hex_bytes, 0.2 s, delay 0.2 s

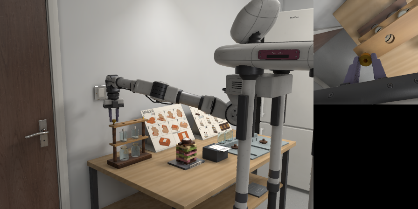R -247 361 1607, 0 100 1, 92 0 38, 25. Base. Camera 1419, 0 17 99, 100 1 0

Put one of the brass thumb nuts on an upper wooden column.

7FD7FC84F800800800FCE800800800
